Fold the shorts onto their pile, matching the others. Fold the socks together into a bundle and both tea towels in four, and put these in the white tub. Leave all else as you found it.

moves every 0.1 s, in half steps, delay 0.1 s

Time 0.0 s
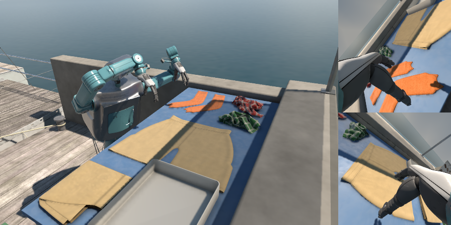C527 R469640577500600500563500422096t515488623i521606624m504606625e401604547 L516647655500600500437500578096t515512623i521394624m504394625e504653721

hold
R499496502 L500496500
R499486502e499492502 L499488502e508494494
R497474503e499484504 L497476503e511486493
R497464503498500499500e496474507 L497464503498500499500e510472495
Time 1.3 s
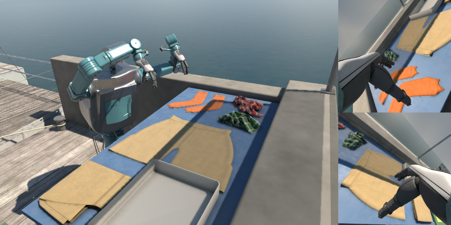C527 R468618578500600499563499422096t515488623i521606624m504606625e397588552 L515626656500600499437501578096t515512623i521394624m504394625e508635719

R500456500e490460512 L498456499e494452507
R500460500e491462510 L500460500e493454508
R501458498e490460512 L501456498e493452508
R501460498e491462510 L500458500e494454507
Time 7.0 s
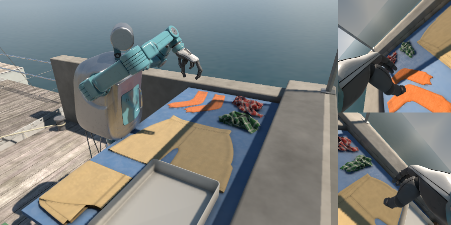C527 R525599543500600500591500459051t515514624i521580626m504581625e464564492 L525618644500600500409500541052t515486624i521420626m504420625e478620701

R509538442500506500500t500502500 L507574475500506500500t500498500
R509540442500506500500t500503500i500497500m500499500 L510570474500506500500t500495500i500504500m500502500
R509538442500506500500t501516497i500490498m500496499 L511564470500506500500t501482497i500511498m500504499
R511538443500506500500t500499500i500501500m500499500 L511556470500506500500t500501500i500499500m500501500
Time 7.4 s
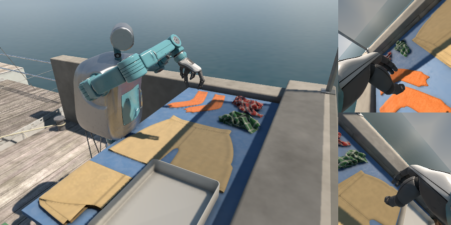C527 R527608531500600500589500455043t515519624i521576625m504577625e462570482 L527634639500600500411500545043t516482624i521425625m504423625e474629699

R511536443500506500500 L511548470500506500500
R511538443498506499500i500506501 L514542469500506500500e508506494
R513538443 L514534467
R513538443500504500500 L515526463498504499500
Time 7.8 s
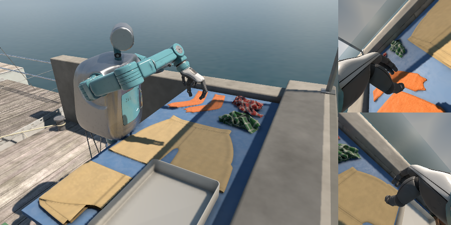C527 R529616519500600500587500451042t515519624i521576625m504576625e459575475 L530645632500600501413499549041t516481624i521425625m504424625e474631698

R513536441 L518522460
R513534441 L521518456e537446501
R515532442 L523516457e543470488
R515530444 L524512455e549516469
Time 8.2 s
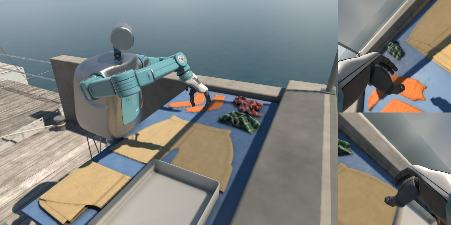C527 R533625505500600500587500450043t515518624i521576625m504576625e456582468 L534651623500600500414500550043t515482624i521424625m504424625e483622698

R515528444 L528512450e553554447
R514530439 L532512441e557564434
R515532436 L536510436
R518534434 L537508432
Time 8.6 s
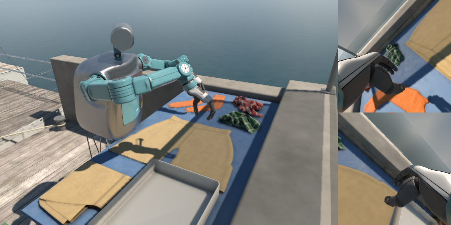C527 R536631492500600500587500450043t515518624i521576625m504576625e453586463 L541653612500600500414500550043t515482624i521424625m504424625e495633684

R518532434 L540508430
R517532436 L542508431
R517532436 L542508429
R518534439 L542508429
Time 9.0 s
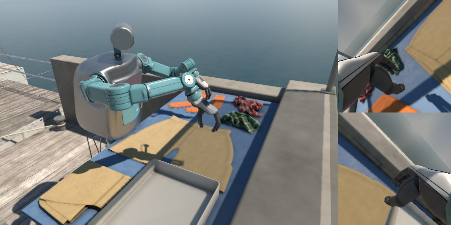C527 R539637480500600500587500450043t515518624i521576625m504576625e451590461 L548655599500600500414500550043t515482624i521424625m504424625e503639672

R518536441 L544508430
R517536443 L544510430
R516536446 L544510430
R515538448 L542510431
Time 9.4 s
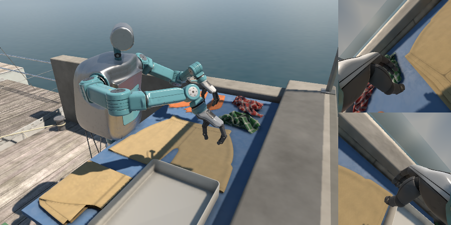C527 R544645466500600500587500450043t515518624i521576625m504576625e451596460 L559657582499600500414499550043t515482624i521424625m504424625e512641652

R516540453 L540512435
R515540457 L539516439
R516542461 L538518443
R514544467 L535520446
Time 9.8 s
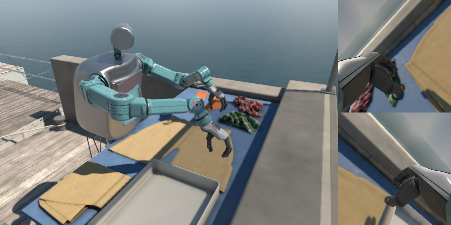C527 R547654456500600500587500450043t515518624i521576625m504576625e453601461 L568660568499600500414499550043t515482624i521424625m504424625e515640638

R513548470 L532524449
R512552472 L529532452
R513554479 L527538458
R509550484 L523544465
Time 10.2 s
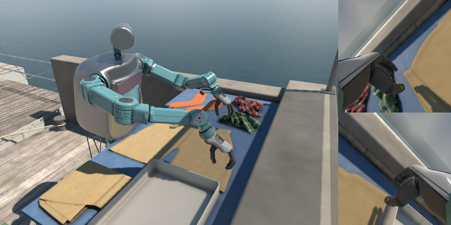C527 R550663450500600500587500450043t515518624i521576625m504576625e456606463 L574665558499600500414500550043t515482624i521424625m504424625e516639629

R508544488 L518540474
R505538489 L515536479
R504530493 L511528483
R504522495 L508520488
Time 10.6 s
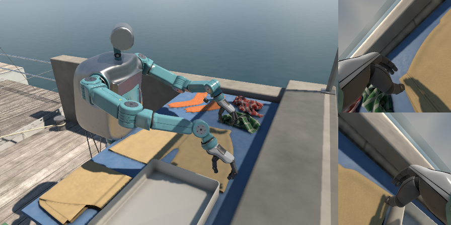C527 R551673447500600500587500450043t515518624i521576625m504576625e459611467 L578673552500600500414500550043t515482624i521424625m504424625e515639622

R502514499 L504510493
L503506497
L501502498
hold
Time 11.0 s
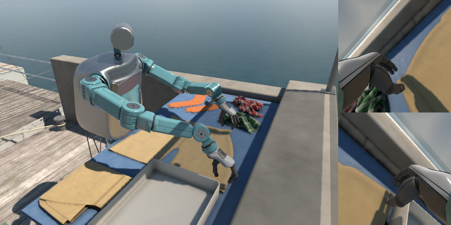C527 R552676447500600500587500450043t515518624i521576625m504576625e460613468 L579676550500600500414500550043t515482624i521424625m504424625e515639620

hold
R498504499 L499504502
R499510498 L499510502
R497520497499500502500 L500518500
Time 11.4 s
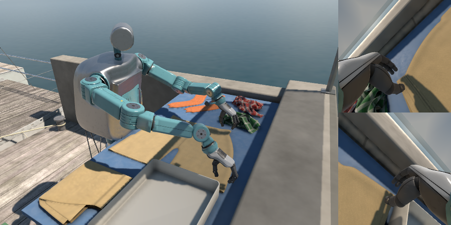C527 R552677447500600500587500450043t515518624i521576625m504576625e460614468 L579677550500600500414500550043t515482624i521424625m504424625e514640620

R497526497 L498526499
R495532496 L498532499
R494532498 L498532501500498500500
R495528496 L498528501
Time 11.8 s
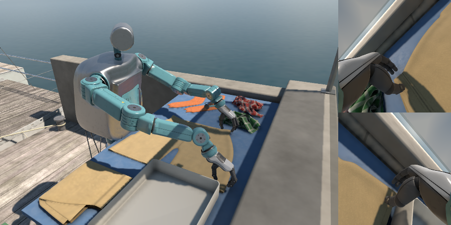C527 R551682446500600500587500450043t515518624i521576625m504576625e460617469 L579682550500600500413500550043t515482624i521424625m504424625e513642620

R495522496 L498520499
R498512499 L498512499
hold
R500506500
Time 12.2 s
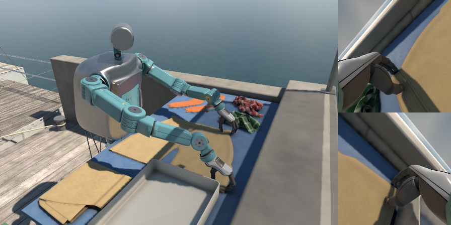C527 R550686445500600500587500450043t515518624i521576625m504576625e460618470 L578685550500600500413500550043t515482624i521424625m504424625e512643620

hold
Ri500499500 Li500501500
Rt500504500i500495500m500495500 L499506502t500496500i500505500m500505500
R498506501 L498506501
Ri500495500m500495500 L497506503i500505500m500505500
R496504501t500504500i500495500m500495500 L497506503t501496500i500505500m500505500
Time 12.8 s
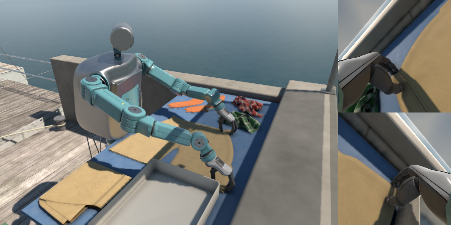C527 R550686446500600500587501450037t515520624i521572625m504572625e460618469 L578685551500600500413500550037t514480624i521428625m504428625e512643620

Ri500495500m500495500 L497506503i500505500m500505500
R498504501t500503500i500495500m500495500 L497506503t501497500i500506500m500505500
R498504501t500503500i500495500m500495500 L497506503t500497501i500506500m500505500
R496504501t500504500i500495500m500495500 L497506503t500497501i500506500m500505500
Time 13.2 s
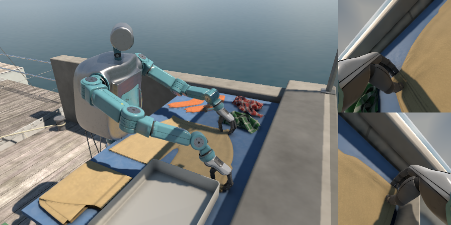C527 R549686446499600500587501450028t515523624i521566626m504566625e459618468 L577685551500600500413500550028t515477624i521434626m504434625e512644621

R496504501i500494500m500495500 L497506503t500496501i500506500m500505500
R496504501t500504501i500494500m500495500 L497508503t501494500i500507500m500505500
Ri500494500m500495500 L497508503t501493500i500507500m500505500
R498504501t500504500i500494500m500495500 L496508505t501493500i500508500m500505500
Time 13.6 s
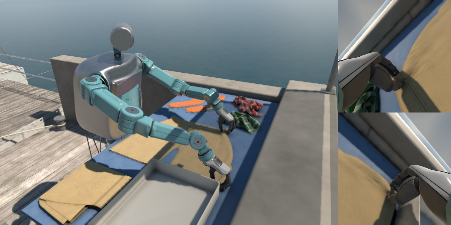C527 R548686447500600500587500450019t515526624i521560626m504561625e458617467 L577685551500600500413500550019t514474625i521439626m504439626e512644622

R496506501t500506500i500494500m500495500 L497508503t501493500i500508499m500506500
R496506501t500506500i500493500m500494500 L497508503t501492499i500509498m500506499
R496506501t500506500i500493499m500494500 L496508505t501497499i500509498m500506500
R496506501t500507499i500492498m500494499 L496508505m500505500
